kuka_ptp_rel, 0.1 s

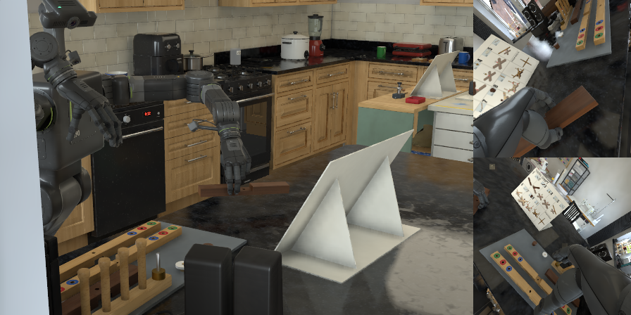R joints 51 99 -10 127 99 -87 35, 308 -378 284, 0 0 -100, 100 0 0, 96, tips 15 -12 123, 21 106 124, 4 106 125, -13 107 122, -28 104 102. L joints 92 34 -97 94 89 -46 -1, 511 42 60, 4 2 -100, -48 88 0, 34, tips 15 -23 124, 24 -71 125, 6 -72 125, -10 -42 56, -22 -42 51. Torso joints 340. Camera 1015 -1696 625, -26 93 -25, 96 27 1

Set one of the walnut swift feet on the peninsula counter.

R: PTP_REL {A1 -0.68, A2 -0.55, A3 1.49, A4 -0.27, A5 0.03, A6 -0.91, A7 0.09}
L: PTP_REL {A1 -0.27, A2 -2.56, A3 0.82, A4 -2.38, A5 3.45, A6 -0.82, A7 -5.48}
L: GRIP(19.2)
SET_torso({t1 -2.5})
